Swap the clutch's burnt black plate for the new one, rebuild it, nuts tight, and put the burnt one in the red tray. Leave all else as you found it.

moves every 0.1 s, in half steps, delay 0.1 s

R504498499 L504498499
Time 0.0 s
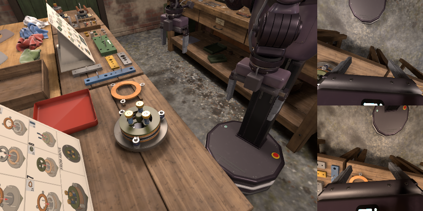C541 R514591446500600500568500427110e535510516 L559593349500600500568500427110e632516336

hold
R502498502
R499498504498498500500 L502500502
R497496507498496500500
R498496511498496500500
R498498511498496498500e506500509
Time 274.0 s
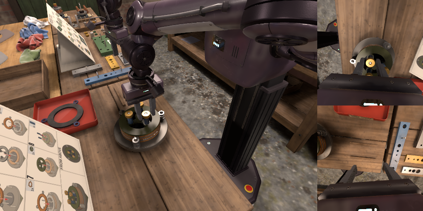C541 R458594434500600500441500581080e493517499 L486607359500600500405500469027e538514311

L506498499500578500500e503480516
L506498499500580500500
L506498499500580500500
L506498499500578500500
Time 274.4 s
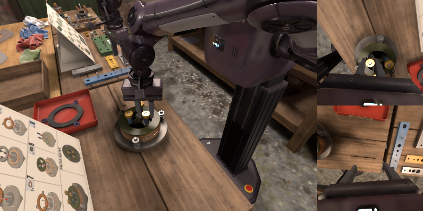C541 R458594434500600500441500581080e493517499 L486607359500600500402500522026e539509313

L506498499500578500500e502480518
L506498499500580500500
L506498499500580500500
L506498499500578500500
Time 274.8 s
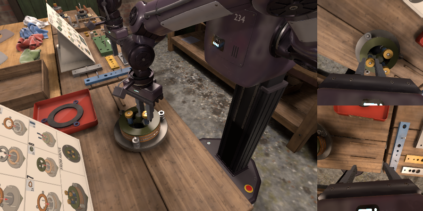C541 R458594434500600500441500581080e493517499 L486607359500600500438500579026e540505316

L506498499500578500500e504480522
L506498499500580500500
L506498499500580500500
L506498499500580500500
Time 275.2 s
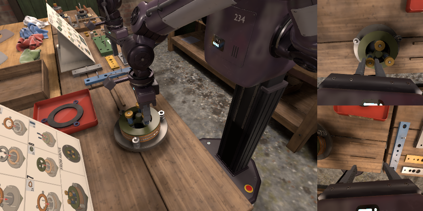C541 R458594434500600500441500581080e493517499 L486607360500600500495500600026e542501320

L506498499500578500500
L506498499500578500500e505482524
L506498499500580500500
L506498499500580500500
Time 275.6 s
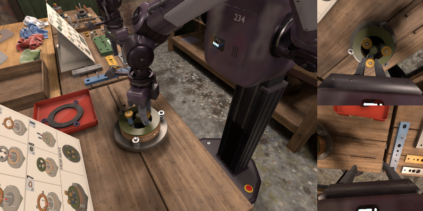C541 R458594434500600500441500581080e493517499 L486607360500600500546500589026e543497325

L506498499500580500500e500496508
L506498499500580500500
L506498499500580500500e498502498
L504498499500578500500
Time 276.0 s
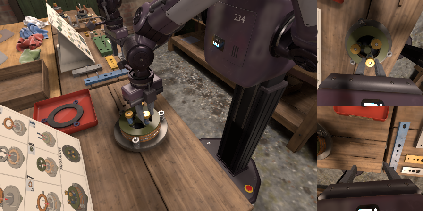C541 R458594434500600500441500581080e493517499 L486607359500600500592500540026e544496326

L504498501502558500500
L505498503500536500500e498502502
L505498503500530500500e495508495
L504498499502490500500e496500503
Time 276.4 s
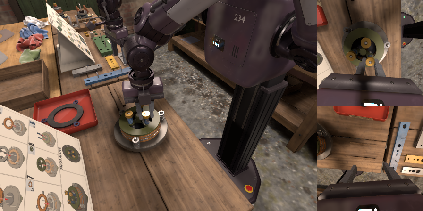C541 R458594434500600500441500581080e493517499 L486607359500600500600500507025e544496326

hold
hold
hold
hold
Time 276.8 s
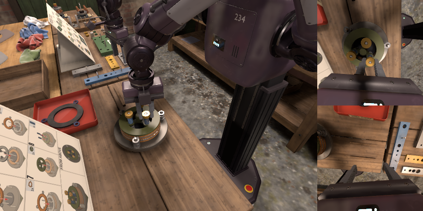C541 R458594434500600500441500581080e493517499 L486607359500600500599500517024e544495326

L502498500498514500500e493508497
L502498502498530500500e491510496
L504498499500500500500e496502503
hold
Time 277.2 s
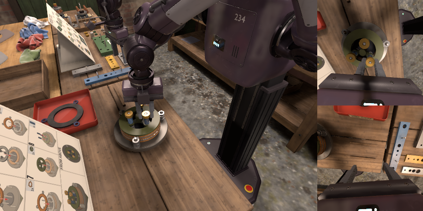C541 R458594434500600500441500581080e493517499 L486607359500600500599500512025e543496326

L504498497500494500500
hold
hold
L504498499500500500516
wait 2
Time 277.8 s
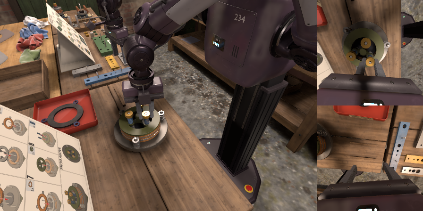C541 R458594434500600500441500581080e493517499 L486607359500600500599500515024e544496326

hold
hold
hold
L502500498
hold
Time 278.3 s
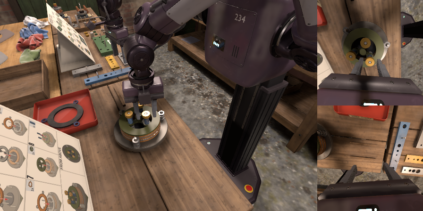C541 R458594434500600500441500581080e493517499 L486607359500600500599500515040e544496326

hold
L502482500
L504462499
L507446495
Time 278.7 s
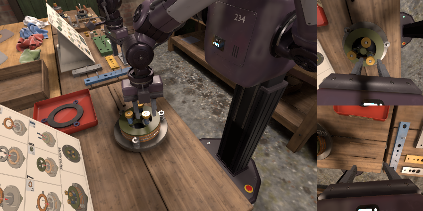C541 R458594434500600500441500581080e493517499 L486602359500600500599500514040e545494326

L511440485500500500530
L524454467
L537472448e539498451
L546482432502500500500e540516425
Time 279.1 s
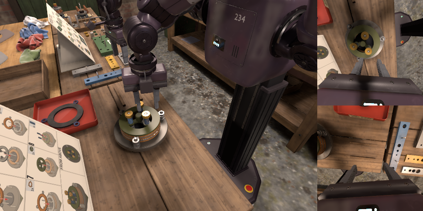C541 R458594435500600500441500581080e493517499 L492593350500600500599500514060e555490320

L550488423e542526414
L551490420500500500500e545532420
L552490422e549532431
L549488429e552530443
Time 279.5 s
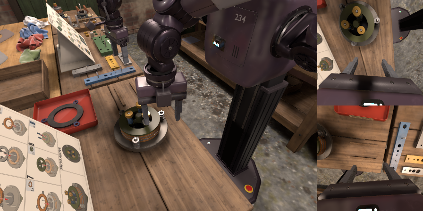C541 R458594434500600500441500581080e493517499 L501591335499600501599500514070e567497302

L546490434
L535492448
L524494467
L513498483
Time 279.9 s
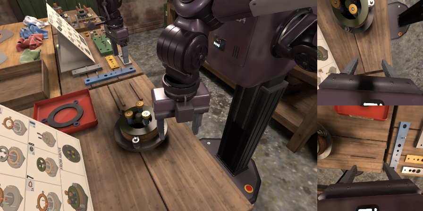C541 R458594434500600500441500581080e493517499 L509589323500600501599500514070e577500295

hold
hold
hold
L502498500
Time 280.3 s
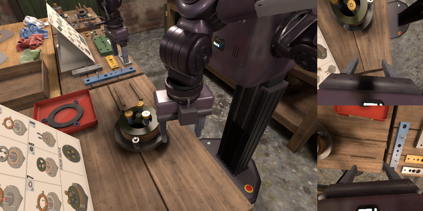C541 R458594434500600500441500581080e493517499 L509589323500600500599500514070e577500295

hold
hold
hold
hold
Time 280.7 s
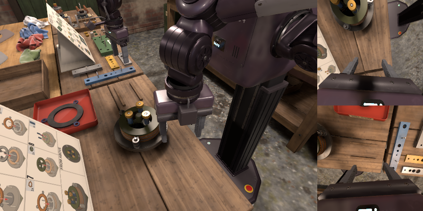C541 R458594434500600500441500581080e493517499 L509589323500600500599500514070e577500295

hold
hold
hold
hold
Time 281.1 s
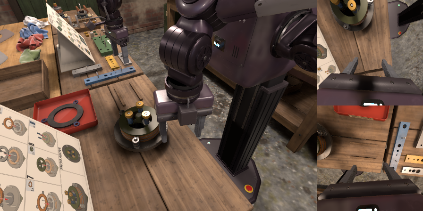C541 R458594434500600500441500581080e493517499 L509589323500600500599500514070e577500295

done
